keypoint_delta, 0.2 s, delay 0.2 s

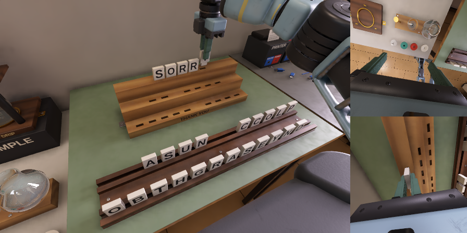R 104 255 552, 0 100 0, 40 0 -92, 11. L -463 173 20, 0 100 0, 91 0 41, 110. Base. Head -24 46. Camera 1290, 0 72 69, 100 0 0

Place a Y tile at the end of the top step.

R499506500505499490496499510 L500500500 B500500500
